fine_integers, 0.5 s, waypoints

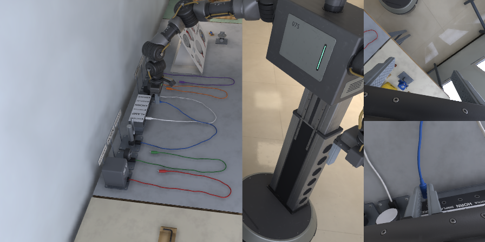R 494 -493 910, 0 0 -100, 60 80 0, 11. L 416 452 1332, 0 0 -100, 0 100 0, 110. Camera 993 658 1956, -35 -63 -69, -87 48 0
49379,-49345,90984,9934,29786,13,1149,41552,45222,133211,0,31410,6,11000

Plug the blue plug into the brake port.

50791,-50455,90926,9933,29792,12,49,41625,45264,133176,-30,31415,-2,11000
